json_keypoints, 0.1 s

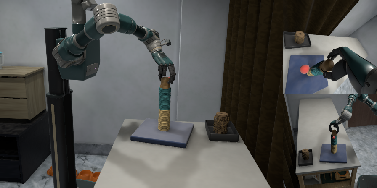R 532 -40 284, 0 0 -100, 81 -59 0, 48, tips 15 15 125, 25 77 126, 7 79 126, -10 43 57, -22 41 51. Base. Camera 817 -1363 574, -29 92 -26, 95 30 1
{"arm": {"points": [531.6, -40.6, 404.2, 504.3, -20.4, 284.2, 559.4, -60.3, 284.2], "thumb": [14.7, 14.6, 124.5], "index": [24.9, 76.9, 125.5], "middle": [6.9, 78.6, 125.6], "ring": [-9.9, 43.0, 57.3], "little": [-22.0, 41.2, 51.2]}, "base": [0.0, 0.0, 0.000]}

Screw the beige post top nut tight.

{"arm": {"points": [530.6, -41.2, 404.5, 497.1, -28.9, 284.5, 563.9, -52.6, 284.4], "thumb": [14.8, 13.7, 124.8], "index": [24.3, 79.5, 125.5], "middle": [6.9, 78.9, 125.6], "ring": [-9.9, 41.6, 62.3], "little": [-21.4, 39.6, 56.5]}, "base": [0.2, 0.1, 0.000]}
